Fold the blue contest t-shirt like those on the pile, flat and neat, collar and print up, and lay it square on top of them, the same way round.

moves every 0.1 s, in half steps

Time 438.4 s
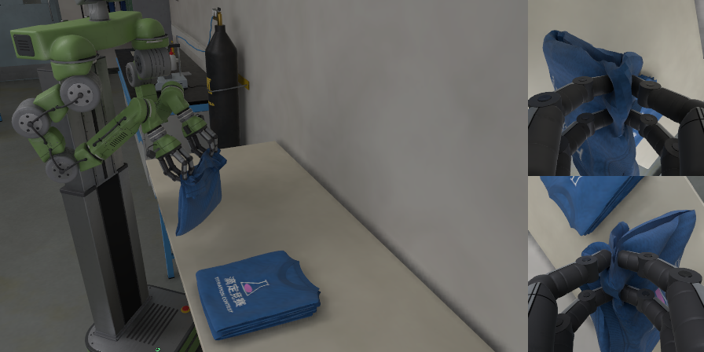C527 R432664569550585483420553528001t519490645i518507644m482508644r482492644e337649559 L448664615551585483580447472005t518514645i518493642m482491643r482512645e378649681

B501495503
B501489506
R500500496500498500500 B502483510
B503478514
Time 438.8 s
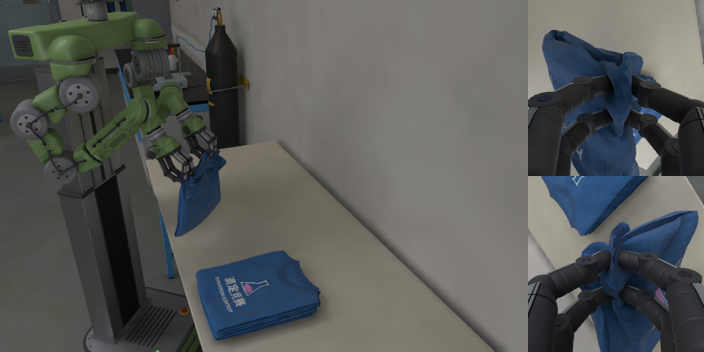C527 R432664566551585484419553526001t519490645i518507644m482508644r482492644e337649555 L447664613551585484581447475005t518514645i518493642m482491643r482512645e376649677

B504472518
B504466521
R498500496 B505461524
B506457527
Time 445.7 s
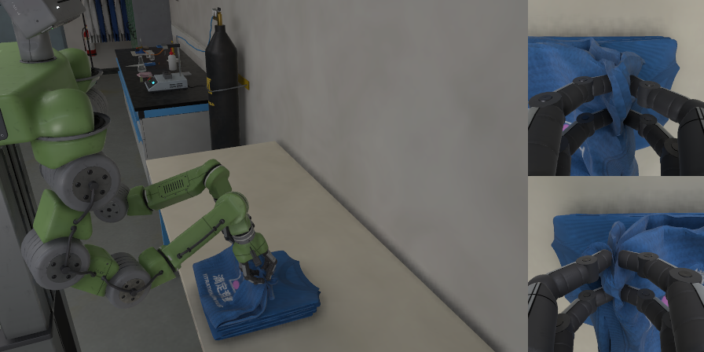C527 R497702488530595510411532467001t519491644i518507644m482509644r482492644e421659433 L480702534530595511589468533005t518513645i518492643m482491644r482512645e387660520

R532528512498500505500 L530528513496498506500
R529528511498500505500 L531528510498498505500
R529528511498500505500 L529528511498500505500
R526530510498500505500 L526528510498500505500
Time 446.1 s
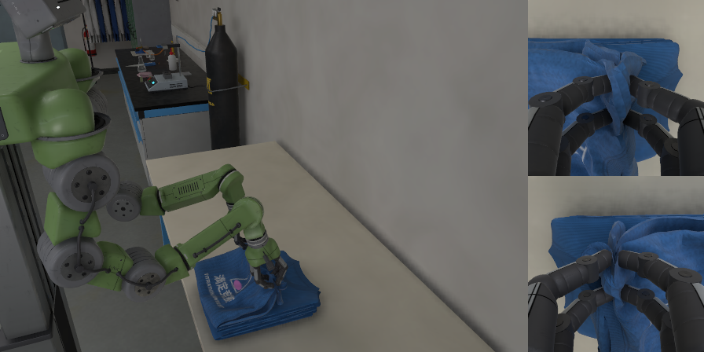C527 R505710491525596509409526467001t519491644i518508644m482509644r482492644e428659438 L488710537524597509591474534005t518513645i518492643m482491644r482512645e396660521

R526528508498500505500 L524528509498500505500
R523528507498498505500 L521528508498500505500
R519528507500498504500 L519528509
R516528506500500504500 L517528508499498503500t501474485
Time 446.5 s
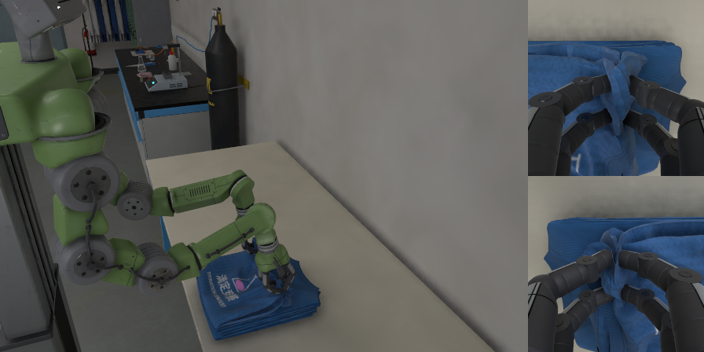C527 R510716493521598508409522466001t519491644i518508644m482509644r482492644e434659442 L493717539521598508591478534005t518513645i518492643m482491644r482511645e403660522

R513526505499500503500 L513526505497498503500
R511524504499500503500 L511524504497500503500
R508524503499500503500 L508522503499500503500
R508520503499500503500 L507522501499498503500
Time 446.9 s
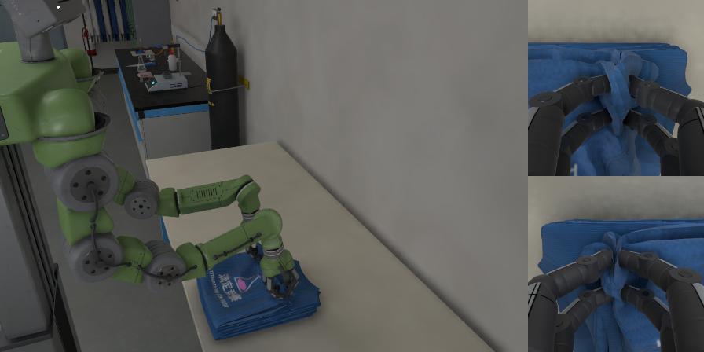C527 R513722494518598507408519466001t519491644i518508644m482509644r482492644e438659444 L496722540518598506592481534005t518513645i518492643m482491644r482511645e408660523

R505520502499500503500 L504520500
R504518500 L503520501499500503500
R502518499498500501500 L503518501
R501514497 L500516500
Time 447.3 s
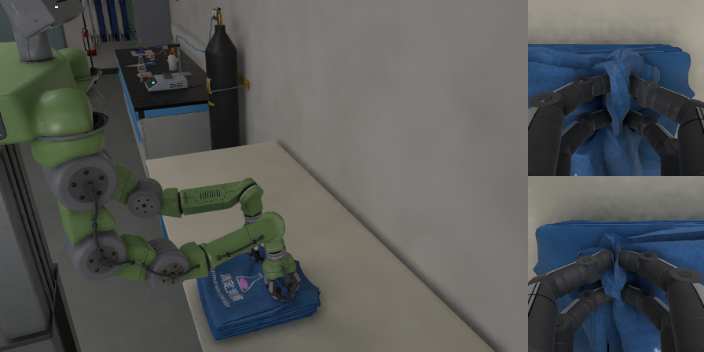C527 R514725494517598506408518466001t519491644i518508644m482509644r482492644e440659446 L497724540517598506592482534005t518513645i518492643m482491644r482511645e410660524

hold
hold
hold
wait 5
R497498499501500497500 L494502501502498499500
